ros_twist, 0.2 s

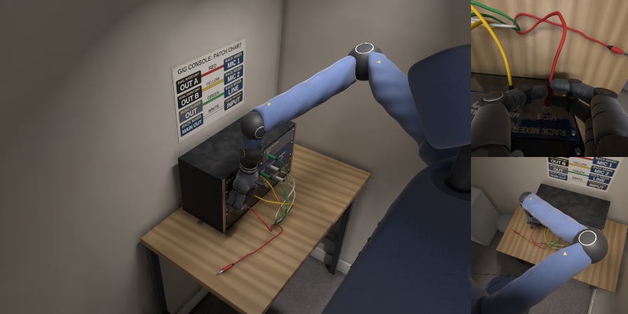R 712 -45 892, 11 4 -99, -32 95 0, 4, tips 0 -14 158, 15 11 159, -15 12 160. Base. Camera -123 597 1861, 66 -48 -58, -59 -81 1

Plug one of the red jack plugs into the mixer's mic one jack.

twist: {linear: {x: 0.022, y: 0.007, z: 0.000}, angular: {x: 0.00, y: 0.00, z: 0.00}}
gripper: {position: 0.000}
thumb: {thumb_x: 0.000, thumb_y: 0.000, thumb_z: 0.000}
index: {index_x: 0.000, index_y: 0.000, index_z: 0.000}
middle: {middle_x: 0.000, middle_y: 0.000, middle_z: 0.000}
cmd_vel: {linear: {x: 0.000, y: 0.000}, angular: {z: 0.00}}
